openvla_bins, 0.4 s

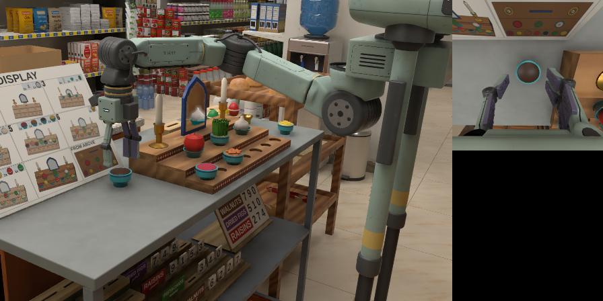R -256 13 1191, -5 95 31, 50 -24 83, 70. Base. Camera 475, 5 -95 -31

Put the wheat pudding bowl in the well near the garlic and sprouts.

128 131 129 128 128 128 148 128 128 128
